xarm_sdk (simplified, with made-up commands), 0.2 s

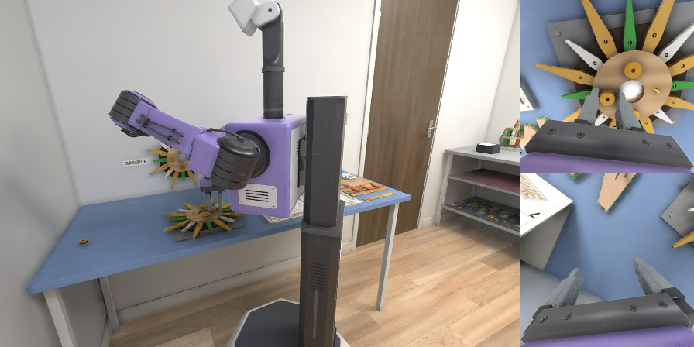R 400 -319 77, 0 0 -100, 4 100 0, 94. L 312 -51 48, 1 0 -100, 90 43 0, 32. Base. Camera -176 722 455, 34 -89 -29, -94 -35 -2
right.set_servo_cartesian([399.6, -319.3, 77.0, 180.0, 0.1, 177.8])
right.set_gripper_position(849)
left.set_servo_cartesian([311.9, -50.6, 47.6, 179.8, 0.3, 115.3])
left.set_gripper_position(288)
base.move(0.0, 0.0, 0.0)

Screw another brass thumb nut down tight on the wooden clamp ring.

right.set_servo_cartesian([399.6, -319.4, 77.3, 180.0, 0.1, 177.8])
left.set_servo_cartesian([311.6, -50.8, 47.9, 179.8, 0.3, 150.8])
